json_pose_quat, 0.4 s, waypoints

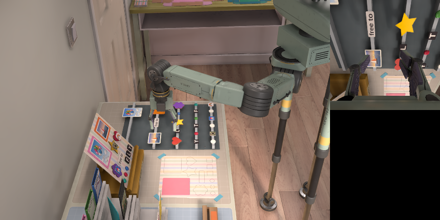R 723 -60 63, 0 0 -100, -93 37 0, 75. Base. Camera 1050 1100 1031, -22 -77 -60, -95 32 -6
{"arm": {"position": [0.723, -0.060, 0.063], "rotation": [0.003, -0.561, 0.828, 0.001], "gripper": 0.075}, "base": [0.000, 0.000, 0.000]}

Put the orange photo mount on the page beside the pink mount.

{"arm": {"position": [0.696, -0.214, 0.053], "rotation": [0.001, -0.561, 0.828, -0.001]}}
